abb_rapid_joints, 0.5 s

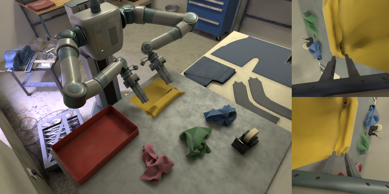R joints 85 31 -103 139 -152 100 18, 571 -104 61, 76 1 -65, 65 1 76, 33. L joints 90 31 -109 140 -151 97 23, 569 120 59, 76 1 -65, -65 -1 -76, 33. Torso joints 659. Base. Camera 1134 -585 887, -51 45 -73, 70 71 -5
T_ROB_R: MoveAbsJ [84.5,30.6,-103.4,138.7,-152.5,99.8,17.9], vmax, fine, tool0;
T_ROB_R: g_MoveTo 33.1;
T_ROB_L: MoveAbsJ [89.5,31.3,-109.5,139.7,-151.4,97.2,22.8], vmax, fine, tool0;
T_ROB_L: g_MoveTo 33.1;
Set_torso [658.7];
Set_base [0.0,0.0,0.0];

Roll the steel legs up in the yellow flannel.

T_ROB_R: MoveAbsJ [87.4,29.4,-103.1,143.3,-148.6,103.8,21.4], vmax, fine, tool0;
T_ROB_R: g_MoveTo 36.3;
T_ROB_L: MoveAbsJ [91.9,30.5,-108.3,144.2,-147.7,101.1,25.6], vmax, fine, tool0;
T_ROB_L: g_MoveTo 36.4;
Set_torso [657.6];
Set_base [0.2,0.0,0.0];
